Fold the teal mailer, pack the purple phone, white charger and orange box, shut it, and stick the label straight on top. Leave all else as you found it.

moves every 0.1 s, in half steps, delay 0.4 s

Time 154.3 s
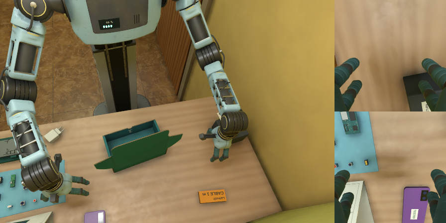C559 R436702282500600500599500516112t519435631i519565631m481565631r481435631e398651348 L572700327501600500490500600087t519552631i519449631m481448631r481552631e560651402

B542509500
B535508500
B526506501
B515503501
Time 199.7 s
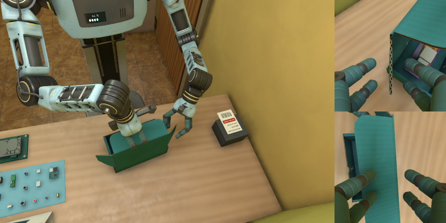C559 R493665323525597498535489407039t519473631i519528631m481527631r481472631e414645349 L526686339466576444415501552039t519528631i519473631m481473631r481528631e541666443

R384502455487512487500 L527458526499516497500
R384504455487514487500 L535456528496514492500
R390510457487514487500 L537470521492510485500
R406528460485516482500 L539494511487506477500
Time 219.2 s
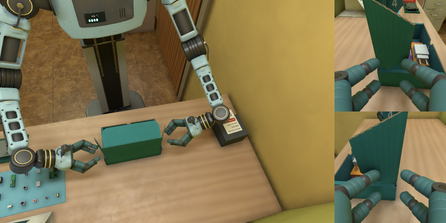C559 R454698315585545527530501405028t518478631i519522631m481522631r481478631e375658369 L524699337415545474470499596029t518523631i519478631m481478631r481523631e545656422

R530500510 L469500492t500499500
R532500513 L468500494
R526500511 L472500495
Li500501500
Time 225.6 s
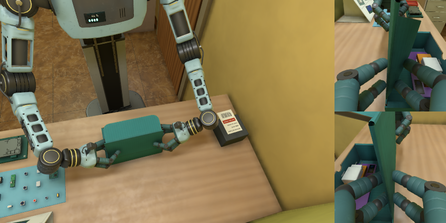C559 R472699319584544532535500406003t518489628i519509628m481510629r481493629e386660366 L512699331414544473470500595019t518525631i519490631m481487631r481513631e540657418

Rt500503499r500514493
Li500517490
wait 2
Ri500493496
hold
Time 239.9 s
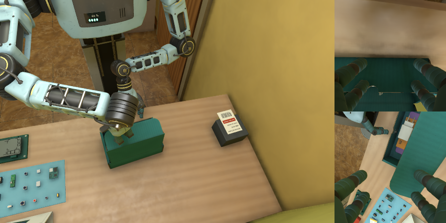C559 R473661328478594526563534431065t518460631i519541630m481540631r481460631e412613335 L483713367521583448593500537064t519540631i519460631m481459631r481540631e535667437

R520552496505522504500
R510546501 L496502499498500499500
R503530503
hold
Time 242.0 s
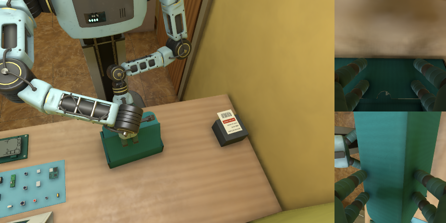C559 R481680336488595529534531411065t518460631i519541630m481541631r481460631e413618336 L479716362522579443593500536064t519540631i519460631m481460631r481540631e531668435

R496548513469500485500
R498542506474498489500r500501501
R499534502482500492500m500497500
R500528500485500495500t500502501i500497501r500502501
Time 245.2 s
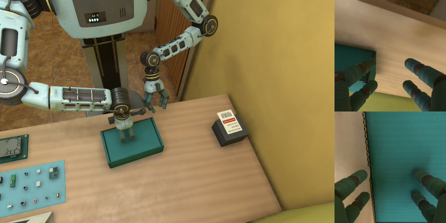C559 R478707347501600498535498406064t518460632i519540631m481540631r481460631e405628338 L511711379520580444587512548039t519528631i519472631m481473631r481527631e559652457

R497506501504498501500 L524494504493490508500
L546492507487480515500
R498504499 L565490509483470520500
R498486499 L579488509480464523500
R495464496 L583486509479462525500
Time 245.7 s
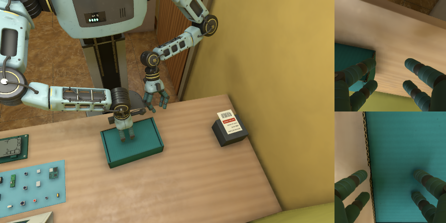C559 R478707347501600498535498406064t518460632i519540631m481540631r481460631e405628338 L512710379520580444586513549039t519528631i519472631m481473631r481527631e559652457

R484454472502500494500m500499500 L585484509477462524500
R470460444503500486500 L583484511477464524500
R459470421504500480500 L584484513477464524500
R453476408506500477500 L584486513477466524500
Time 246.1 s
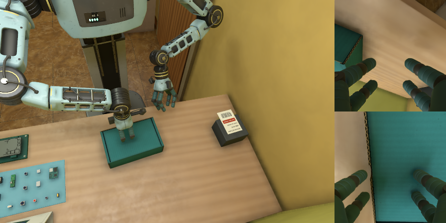C559 R478706347500600499536499407063t518460632i519540631m481540632r481460631e405628338 L523709381521577440574528561039t519528631i519472631m481473631r481527631e564646463

R451478406506500477500m500501500 L588486515475468525500
R453480408503500478500 L590486515472470528500
R465484434501500484500 L591486518469472530500
L590488520469474530500
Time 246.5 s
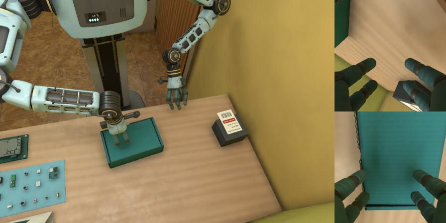C559 R473700337508600502536499407063t518460632i519540631m481539631r481460631e397624337 L538706382524572434554546570039t519528631i519472631m481473631r481527631e569635470

R493496489 L590488520469474530500
Re501494498 L593488518469474530500
L593488518469474530500
L591488518469474530500
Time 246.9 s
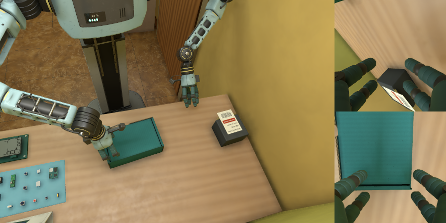C559 R466697323520598504536497407063t518460632i519540631m481540631r481460631e384622339 L553704384524564428532565569039t519528631i519472631m481473631r481527631e572622474

L589488517470474528500
L585490516468474527500
L573500509464478520500
L556514502460484512500
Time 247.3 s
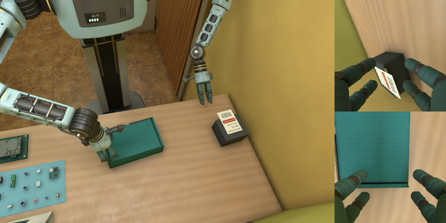C559 R466697323520598504536496407063t518460632i519540631m481540631r481460631e383621339 L569702387525555420510580559039t519528631i519472631m481473631r481527631e574612475

L536530493458492501500
L519542487456496492500
L506534489467498491500
L497520495
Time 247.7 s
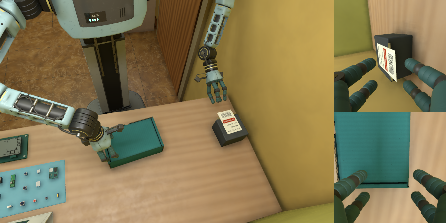C559 R466697323520598504536496407063t518460632i519540631m481540631r481460631e384621339 L584700389529543415491590542039t519528631i519472631m481473631r481527631e574611475

hold
hold
hold
hold
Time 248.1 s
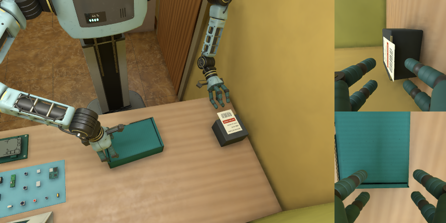C559 R466697323520598504536496407063t518460632i519540631m481540631r481460631e384621339 L588706387532522408493598521039t519528631i519472631m481473631r481527631e570626475

hold
hold
L498496499
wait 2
L497498501
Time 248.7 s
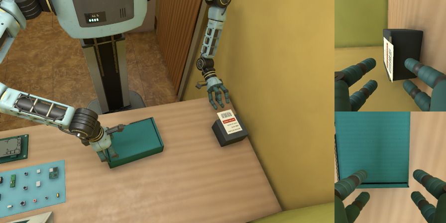C559 R466697323520598504536496407063t518460632i519540631m481540631r481460631e384621339 L587707387533521408493598519039t519528631i519472631m481473631r481527631e569629475

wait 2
Rt500510500i500489500m500490500r500511500 L504510487491500497500t500494500i500505500m500505500r500495500
Rt500511500i500488500m500489500r500512500 L509520472483500494500
Rt500511500i500488500m500489500r500512500 L513520460483500494500t500494500i500505500m500505500r500495500e480562470
Rt500513500i500488500m500487500r500512500 L511512460489500496500t500494500i500505500m500505500r500495500
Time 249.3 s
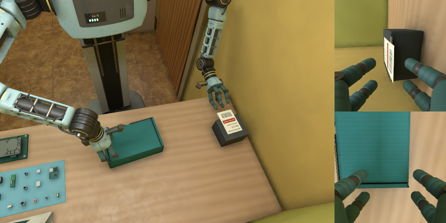C559 R466697323520598504536496407063t518460632i519540631m481540631r481460631e384621339 L587706386533521408493598519039t519528631i519472631m481473631r481527631e570628475

Rt500513500i500488500m500487500r500512500 L509504465495500496500t500494500i500505500m500505500r500495500
Rt500509500i500488500m500487500r500512500 L506500475t500494500i500505500m500505500r500495500
Rt500505498i500494498m500493498r500507498 L504498487t500494500i500505500m500505500r500495500
Rt500503500i500496500m500495500r500504500 Lt500494500i500505500m500505500r500495500
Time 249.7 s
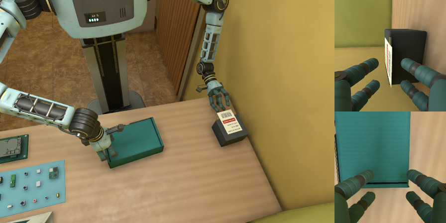C559 R466697323520598504536496407043t518470632i519530631m481531632r481470631e384621339 L589709383533513406495599512029t519522631i519477631m481477631r481523631e567635473

Rt500505499i500496499m500495498r500505499 Lt500494500i500505500m500505500r500495500
Rt500508498i500490497m500489496r500510497 Lt500494500i500505500m500505500r500495500
Rt500502499i500498499m500497499r500502499 Lt500494500i500505500m500505500r500495500
Rt500497501i500502501m500503501r500498501 Lt500495500i500505500m500505500r500495500
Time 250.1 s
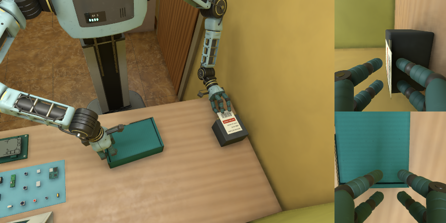C559 R466697323520598504536496407018t518483631i519517631m481517631r481483631e384621339 L591709378533511406497599510017t519515631i519482631m481483631r481518631e566639470

Li500505500m500505500r500495500
Li500505500m500505500r500495500
L497492501i500501500m500505500r500495500
L497486501t500495498i500506498m500505498r500496498
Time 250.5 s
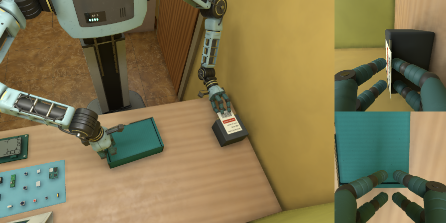C559 R466697323520598504536496407005t518489630i519511629m481510629r481490629e384621339 L591709377533511406497599510003t519507631i519488631m481488631r481512631e566639470

Rr500499500 L497470503t500490495i500511494m500510494r500491495
L494456506t500487493i500517491m500515491r500486492
L488440511504500501500i500516492
L480432510t500490495
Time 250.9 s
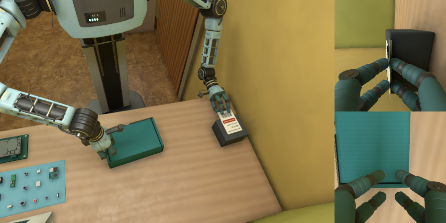C559 R466697323520598504536496407014t518485631i519515631m481515631r481486631e384621339 L591709377533511406497599510000t519506632i519491632m481492632r481507631e566639470

L457438503506500502500
L431450492506500502500
L403468480508500503500m500513493
L383480472508500503500
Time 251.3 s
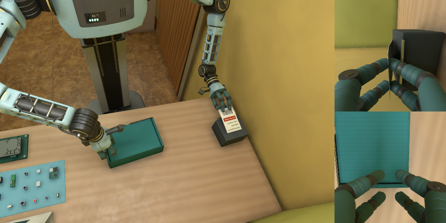C559 R466697323520598504536496407014t518485631i519515631m481515631r481485631e384621339 L590703378533512406496599511000t519503631i519492631m481494630r481506630e569633472

L372488466506500502500
L368492465505500504500
L367494464505500504500
L367494464506502502500
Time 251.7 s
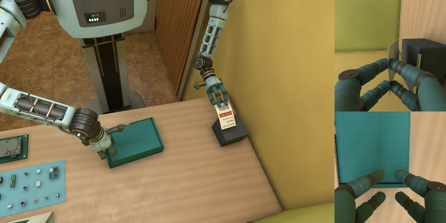C559 R466697323520598504536496407014t518485631i519515631m481515631r481485631e384621339 L581694377534516407495599515000t519503631i519492631m481494630r481505630e571625474

L368492465508502503500e463576477
L368492465508502503500e457580471
L369492463508500503500e448584466
L368492465506500502500e437586462
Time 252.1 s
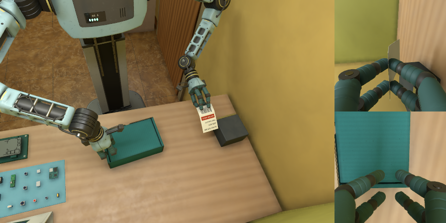C559 R466697323520598504536496407014t518485631i519515631m481515631r481485631e384621339 L559693371534520408493598519000t519503631i519492631m481494630r481505630e568633474

L368492465506500502500e427586459
L368492465506500502500e420582454
L368494465508500503500e413576450
L368494465508500503500e406568446
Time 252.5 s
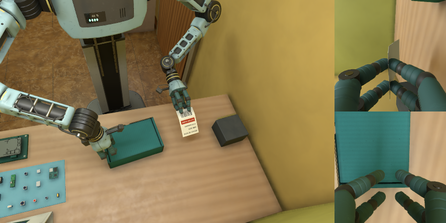C559 R466697323520598504536496407014t518485631i519515631m481515631r481485631e384621339 L537692365534524409492597523000t519503631i519492631m481494630r481505630e561647470

L368492465507500504500e401558444
L368492465507500504500e397550442
L368494465e393540441
L376494467506502502500e397528442
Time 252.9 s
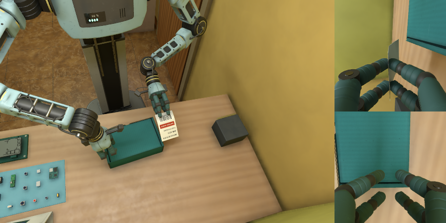C559 R466697323520598504536496407014t518485631i519515631m481515631r481485631e384621339 L517691360534527410491596526000t519503631i519492631m481494630r481505630e547661462

L413494477
L453496489504502501500
hold
hold
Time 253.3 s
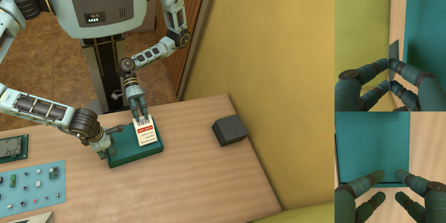C559 R466697323520598504536496407014t518485631i519515631m481515631r481485631e384621339 L492690352535532412488595530000t519503631i519492631m481494630r481505630e529671453

hold
hold
hold
Li500516491
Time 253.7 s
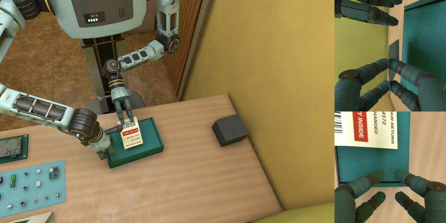C559 R466697322520598504536496407014t518485631i519515631m481515631r481485631e384621339 L481690349534534412488594532000t519503631i519492631m481494630r481505630e520672447

L503500505
hold
L503500503
hold
hold
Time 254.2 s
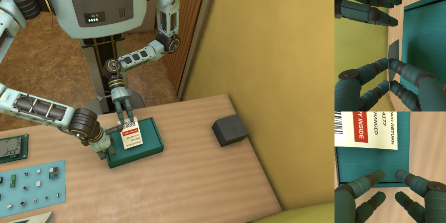C559 R466697323520598504536496407014t518485631i519515631m481515631r481485631e384621339 L481690349534534412488594532000t519503631i519492631m481494630r481505630e520672448

R532502513499502508500 L503518499511502506500
R561504525499502516500 L506534496520502509500
R584508532499502523500 L505546497522502509500
R592510535497502522500 L504548501516502508500
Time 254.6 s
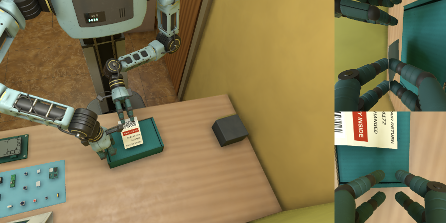C559 R466697323520598504536496407014t518485631i519515631m481515631r481485631e384621339 L481690349534534412488594532000t519503631i519492630m481494630r481505630e520672448

R592516535495502522500 L501546504513502504500
R583520534494500519500e621508511 L498542506511500504500
R557516525495500515500 L498528506
R529506514496500507500
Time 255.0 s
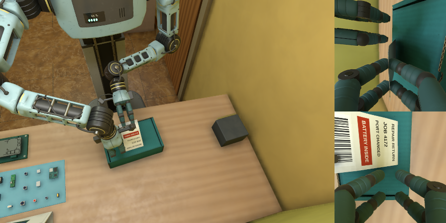C559 R475698326511599504535499406014t518485631i519515631m481515631r481485631e394623337 L482696349531544416485590541000t519503631i519492630m481494630r481505630e520672448

L499504502502500501500
hold
R499500502
hold
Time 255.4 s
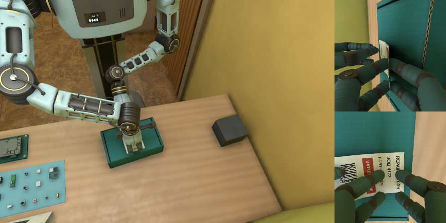C559 R488701330500600501535501406014t518485631i519515631m481515631r481485631e414624338 L482703349530549419483587546000t519503631i519492630m481494630r481505630e519673448

hold
hold
R500500500
hold
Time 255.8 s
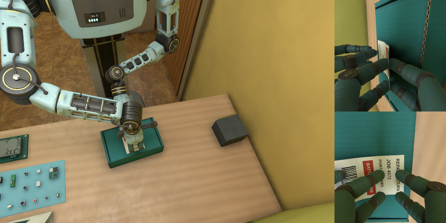C559 R488701331500600500535500406014t518485631i519515631m481515631r481485631e415624338 L481703349530550419483587547000t519503631i519492630m481494630r481505630e519673448

hold
hold
R499502502 Lt500493496i500512494m500510495r500491495
R499506502 Lt500498499i500504499m500503499r500497499
R499508504 L500500500t500501500i500499500m500499500r500501500
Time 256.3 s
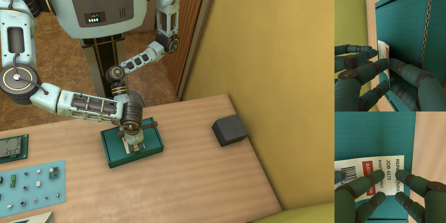C559 R489701331500600500535500406014t518485631i519515631m481515631r481485631e416624338 L482703349530550419483587547000t519503631i519492630m481494630r481505630e519673448

R499508504 Lt500503500i500497500m500497500r500503500
R499508502500498500500 L500500500500498500500t500505500i500495500m500495500r500505500
R499508502 L500500500t500512500i500491500m500491500r500510500
R499508502 Lt500512500i500495500m500494500r500511500
R499508502 L500502500t500511500m500496501r500511501
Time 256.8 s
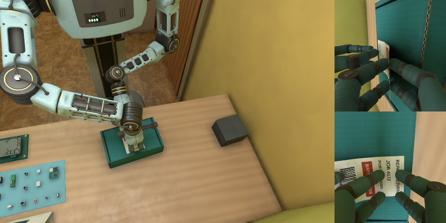C559 R489702331500600500535500406014t518485631i519515631m481515631r481485631e416625338 L482703349530550419483587547000t519504631i519492631m481493630r481506630e519673448

R499508502 Lr500508501
R499508504 L499500502t500502500i500501500m500501500r500503500
R499510504498500499500 Lt500495499i500507498m500507497r500493498
R499512504496500499500 Lt500490497i500513495m500513494r500486495
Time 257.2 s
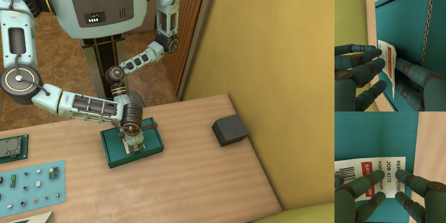C559 R489704331500600500535500406014t518485631i519515631m481515631r481485631e416625339 L482703349531550419483587547014t519515631i519485631m481486630r481515630e519673447

R499512502494498498500 Lt500489497i500514494m500514494r500484495
R499512502494498498500
R499512502 Lt500498500i500503500m500503500r500496500
Rr500499501 Lt500501501i500499501m500500501r500499501
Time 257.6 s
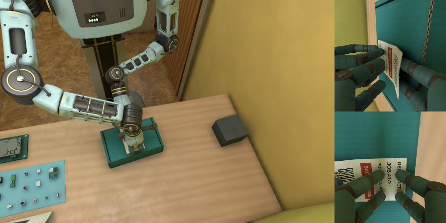C559 R488705331500600500535500406014t518485631i519515631m481515631r481485631e416626339 L482703349531550419482586547016t519518630i519486630m481487630r481518630e519673447

Lt500502501i500498501m500499501r500502501
Rm500500501 Lt500502501i500497501m500498501r500503501
Lt500501501i500497502m500499501
Rr500498501 Lt500501501i500497502m500497502r500502501
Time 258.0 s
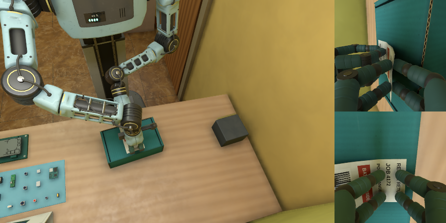C559 R489707331501600497536497407013t518486631i519515631m481515631r481486630e416627339 L482703349531550419483587547000t519510628i519495627m481495627r481509628e519673447

Ri500500501 Li500497502m500497502
Rm500501501
Rt500498501r500498501 L498498499i500498501m500498501r500501501
hold
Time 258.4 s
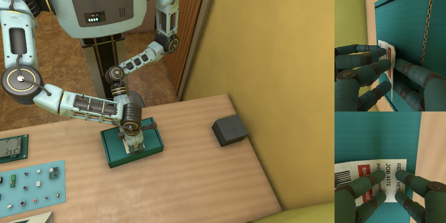C559 R489707331501600497536497407013t518486631i519515631m481515631r481486631e416627339 L482703349531550419482587547002t519512630i519493628m481494628r481511629e519673447

Lt500501500m500498500
Li500499500
Rr500498502 L500500500m500499500r500501500
Rt501498501i500501501m500502501
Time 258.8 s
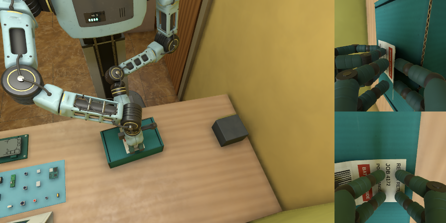C559 R489706331501600497536497407013t518485631i519515631m481514631r481486631e416627339 L482703349531550419482587547006t519512631i519490630m481491630r481512630e519673447

L500500500
Ri500501500r500497501 L499500502
R497510501 L498498506i500499500
Rr500496501 L496498511
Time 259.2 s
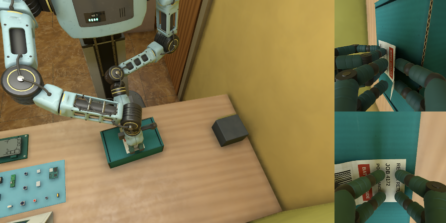C559 R489706331501600497536497407013t518485631i519514631m481514631r481486631e416627339 L481703349531550419482587547008t518513631i519489630m481489630r481513631e518673447

L494498513
R500500500t500498501r500496501 L500500500
Rm500503501
R499500502 L501498498
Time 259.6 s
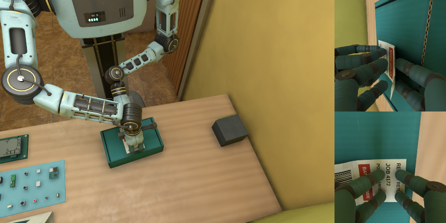C559 R489706331501600497536497407013t519485631i519515631m481515631r481486631e416627339 L481703349531550419482587547008t518514631i519489630m481489630r481513631e518673447

Rt499499500
Rm500502500r500498500
hold
Rr500499500
